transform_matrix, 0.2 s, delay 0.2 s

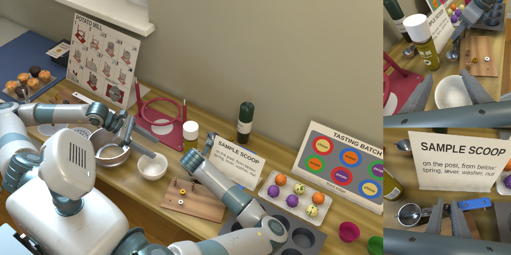R 622 -65 66, 54 -4 -84, -7 -100 0, 17. L 536 176 141, 40 -65 -64, -85 -53 0, 68. Base. Camera -191 -546 1317, 56 41 -72, 60 -80 1
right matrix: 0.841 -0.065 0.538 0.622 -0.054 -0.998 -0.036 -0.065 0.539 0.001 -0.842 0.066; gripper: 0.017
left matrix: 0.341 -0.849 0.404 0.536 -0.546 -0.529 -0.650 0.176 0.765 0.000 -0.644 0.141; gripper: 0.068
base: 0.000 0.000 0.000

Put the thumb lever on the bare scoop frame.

right matrix: 0.841 -0.064 0.537 0.622 -0.054 -0.998 -0.035 -0.065 0.538 0.001 -0.843 0.066; gripper: 0.032
left matrix: 0.341 -0.849 0.404 0.536 -0.546 -0.529 -0.650 0.176 0.765 0.001 -0.644 0.141
